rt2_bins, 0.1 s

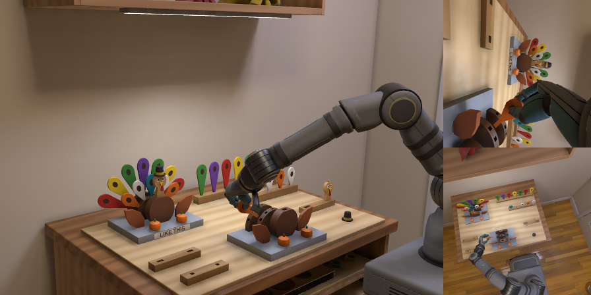R 481 274 1010, 21 -65 -73, 94 34 -3, 0, tips 14 39 102, 18 53 107, 4 49 106. Base. Camera -438 1145 1464, 74 -63 -23, -65 -76 2

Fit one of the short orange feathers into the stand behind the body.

0 128 128 128 128 128 128 255 128 128 128 128 128 128 128 128 128 128 128 128
